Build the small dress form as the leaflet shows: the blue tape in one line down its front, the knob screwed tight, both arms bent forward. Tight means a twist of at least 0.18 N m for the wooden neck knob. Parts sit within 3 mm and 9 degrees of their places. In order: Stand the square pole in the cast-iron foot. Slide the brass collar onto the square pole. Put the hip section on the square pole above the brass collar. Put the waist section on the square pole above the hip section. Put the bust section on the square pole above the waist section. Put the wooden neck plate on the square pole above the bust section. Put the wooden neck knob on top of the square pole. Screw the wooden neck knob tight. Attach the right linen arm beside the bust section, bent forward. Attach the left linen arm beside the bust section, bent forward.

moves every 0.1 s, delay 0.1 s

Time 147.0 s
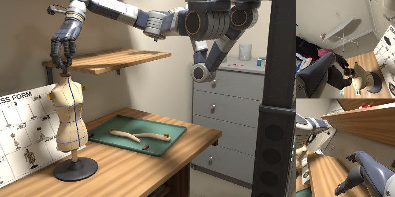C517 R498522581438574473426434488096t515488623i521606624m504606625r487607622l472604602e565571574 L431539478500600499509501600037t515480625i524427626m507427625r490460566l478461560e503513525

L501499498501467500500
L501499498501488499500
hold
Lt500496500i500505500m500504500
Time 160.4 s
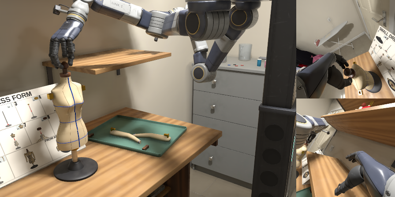C517 R498522581439574473426434488096t515488623i521606624m504606625r487607622l472604602e565571574 L431539478500600500525500597037t515479625i524427626m506427626r490460566l479461559e508514528

L501500498500446500500e458488476
L502500498501460500500e469482481
L501499498501483500500
hold
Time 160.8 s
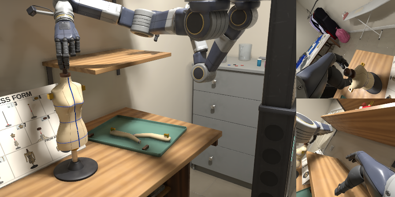C517 R498522580439574473426434488096t515488623i521606624m504606625r487607622l472604602e565571574 L430539478500600499470501595037t515479625i524427626m506427626r490460566l479461559e497510521

Lt500498500i500503500m500502500
Lt500494500i500507500m500506500
L501500501
Lt500495500i500507500m500506500
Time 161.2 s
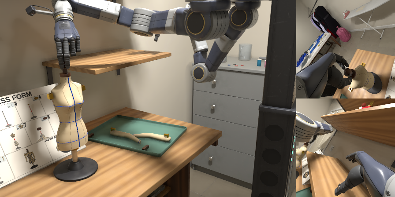C517 R498522580439574473426434488096t515488623i521606624m504606625r487607622l472604602e565571574 L431539478500600499470500595028t515475625i524433626m506432626r490460566l479461559e497510520

Lt500495500i500507500m500506500
Lt500495500i500507500m500506500
Lt500500499i499501499m500503499
Lt500493498i499504498
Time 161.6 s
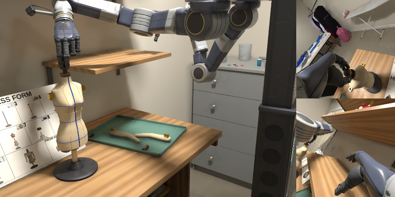C517 R498522580439574473426434488096t515488623i521606624m504606625r487607622l472604602e565571574 L431539478500600500470500595022t515474625i524437626m506436626r490460566l479461559e497510520

L501500499t501487496i499506497m500504497r500500497l500500498
Lt501483496i499509498m500506498
Lm500506498r500500497l501500497
Lt501485496r500500497l501499497
